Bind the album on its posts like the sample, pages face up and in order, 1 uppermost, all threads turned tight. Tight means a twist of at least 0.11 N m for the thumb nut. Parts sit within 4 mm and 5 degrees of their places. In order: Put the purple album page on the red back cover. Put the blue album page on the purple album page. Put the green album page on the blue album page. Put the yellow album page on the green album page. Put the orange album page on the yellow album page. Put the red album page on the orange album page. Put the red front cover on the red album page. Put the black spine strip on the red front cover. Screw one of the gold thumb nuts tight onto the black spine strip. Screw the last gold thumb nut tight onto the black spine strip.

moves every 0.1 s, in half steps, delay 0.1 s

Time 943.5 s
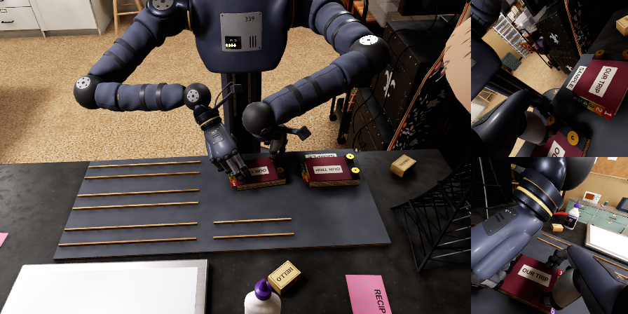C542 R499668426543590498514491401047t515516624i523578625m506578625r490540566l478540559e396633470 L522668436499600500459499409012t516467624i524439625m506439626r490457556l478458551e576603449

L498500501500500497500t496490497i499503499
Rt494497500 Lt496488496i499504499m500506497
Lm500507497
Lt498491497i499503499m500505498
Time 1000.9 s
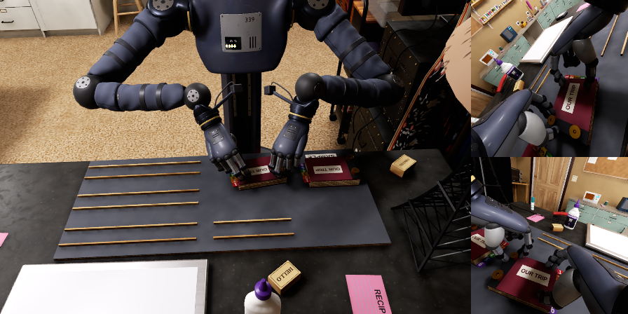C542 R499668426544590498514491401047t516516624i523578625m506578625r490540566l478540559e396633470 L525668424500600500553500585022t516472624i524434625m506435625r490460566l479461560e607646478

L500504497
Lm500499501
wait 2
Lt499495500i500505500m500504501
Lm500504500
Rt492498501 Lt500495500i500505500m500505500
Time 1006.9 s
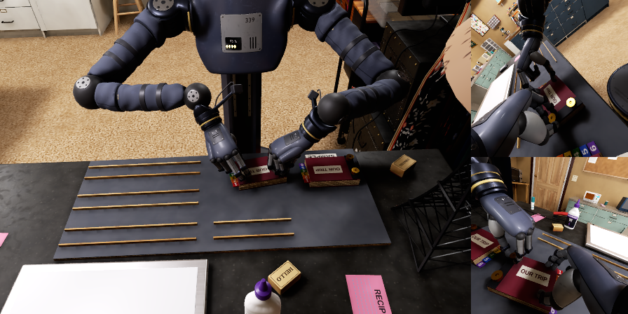C542 R499668426543590498514491401048t516516624i523578625m506578625r490540566l478540559e396633469 L526669423500600500600500508006t520465623i526437626m505451620r490458556l478459551e607640473

Lt499503500i500495500m500494501
Lt497511501i500489500m500481504r500501502l500501501
Lt496515502i500485500m501472505r500501506l501502505
Lt496512502i499490500m502471504l500501504
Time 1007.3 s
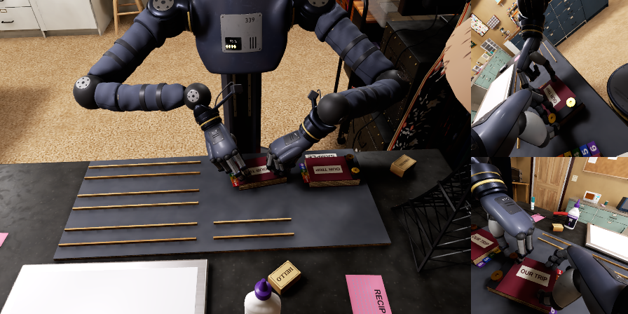C542 R499668426543590498514491401047t516516624i523578625m506578625r490540566l478540559e396633469 L525669424500600500600500507023t519472623i525428626m505440623r490459558l478459552e606640473

Rt493500500 Lt497506501i499498500m501488502l500501503
Li499503500m501500501r500500502l500500502
Lm500505500r500500502
Lr500500502l501500502
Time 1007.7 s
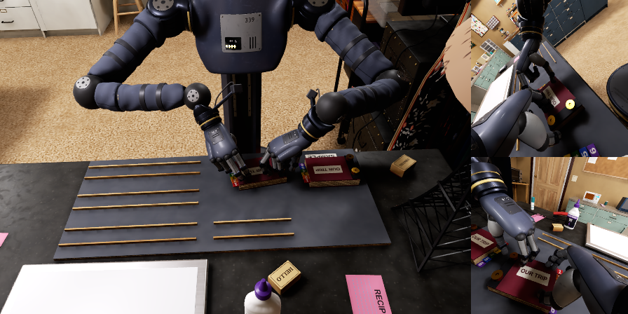C542 R499668426544590498514491401047t516516624i523578625m506578625r490540566l478540559e396633470 L525668424500600500600500507044t516481625i524423626m506421626r490460563l478461556e606640473

Lr500500502
Lr500500502l500500502
Ll500500502
hold
L500488497
Rt492500500 L500470497
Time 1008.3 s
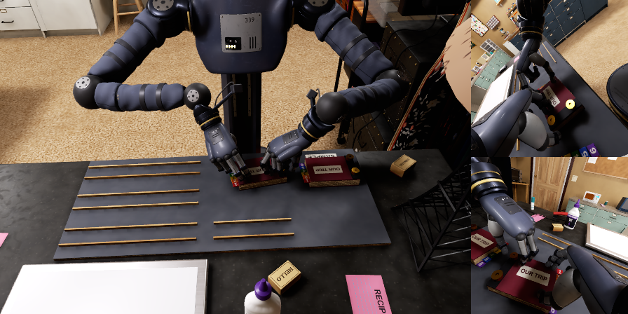C542 R499668426544590498514491401047t516516624i523578625m506578625r490540566l478540559e396633469 L525668424500600500600500507042t515481625i524424626m506424625r490460566l479461559e607639472

R500508497 L506454495500496500500
R500492497 L513444491500488500500
R497470497 L524442485500478500500
R494448500t500499500 L533450483500470500500
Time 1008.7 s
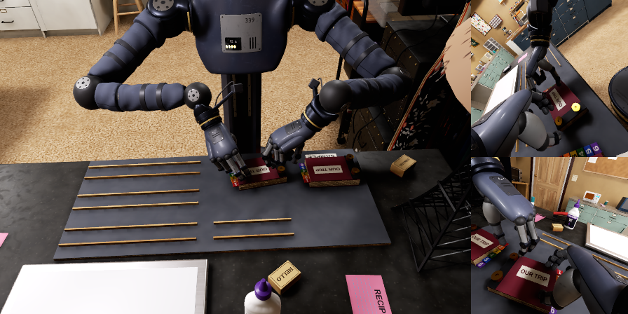C542 R499667426543590498514491401047t511516624i523578625m506578625r490540566l478540559e396633469 L526659423500600500599500511042t515481625i524424626m506424625r490460566l479461559e607636471

R477436498t505500500 L537454482500466500500
R455436494500500500500t506500500 L537456482500466500500
R438436489 L534458479500466500500
R427438488e444446539 L534458479500466500500
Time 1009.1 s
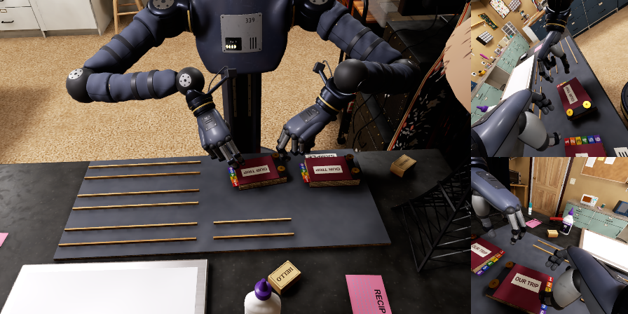C542 R494655425543590497513490401047t513516624i523578625m506578625r490540566l478540559e392626470 L534648419500600500594500535042t515481625i524424626m506424625r490460566l479461559e612631473

R430444489 L533460483500468500500
R438450492 L531464484500472500500
R452462493 L525474486500478500500
R466474494 L518482490500484500500
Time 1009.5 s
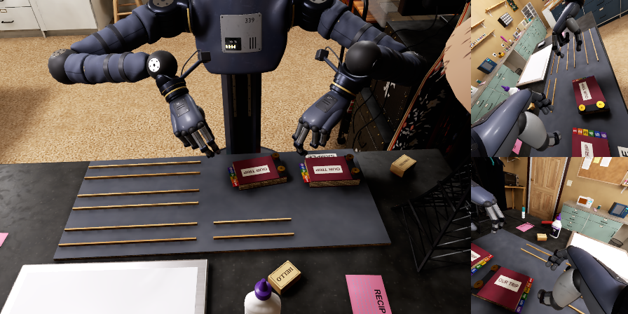C542 R478641422543590497513490401047t514516624i523578625m506578625r490540566l478540559e379615480 L542639414500600500581500558042t515481625i524424626m506424625r490460566l479461559e616625474

R483486496 L509490495502492499500
hold
R499500498
hold
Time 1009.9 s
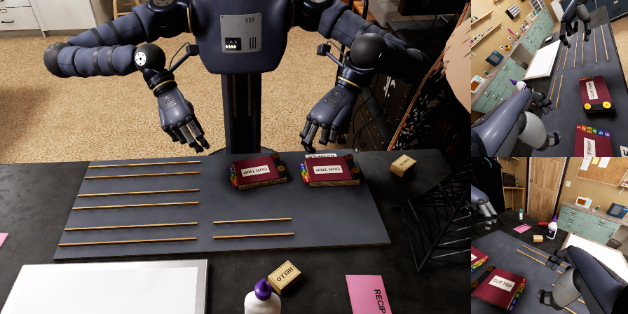C542 R475638422543590497513490401047t514516624i523578625m506578625r490540566l478540559e378614482 L544637413500600501578499563042t515481625i524424626m506424625r490460566l479461559e616624474

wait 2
L498500501
L500498503
L500498503
hold
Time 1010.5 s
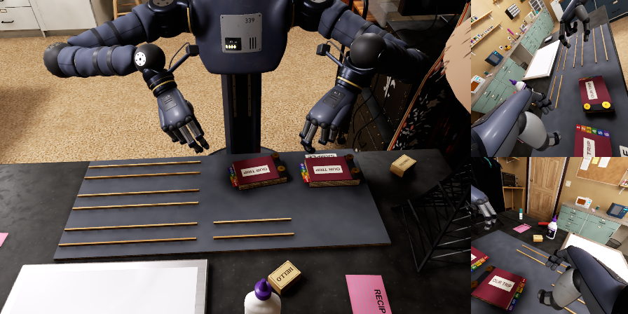C542 R475638422543590497513490401047t514516624i523578625m506578625r490540566l478540559e378614482 L544637414500600501578499562042t515481625i524424626m506424625r490460566l479461559e616624474

hold
hold
hold
hold
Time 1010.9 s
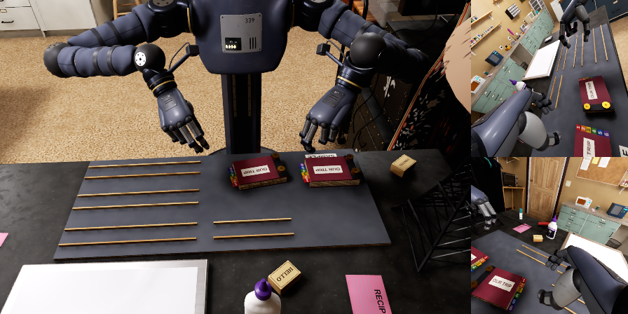C542 R475638422543590497513490401047t514516624i523578625m506578625r490540566l478540559e378614482 L544637414500600501578499562042t515481625i524424626m506424625r490460566l479461559e616624474

hold
hold
hold
hold
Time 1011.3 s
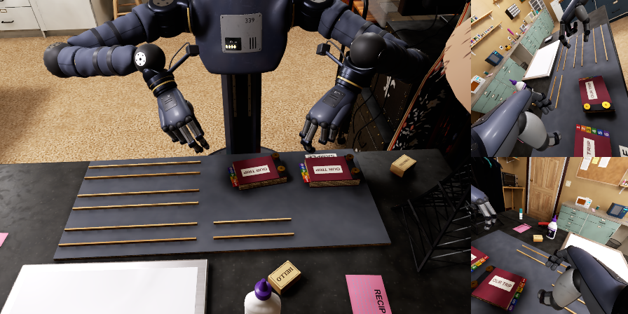C542 R475638422543590497513490401047t514516624i523578625m506578625r490540566l478540559e378614482 L544636414500600501578499562042t515481625i524424626m506424625r490460566l479461559e616624474

done
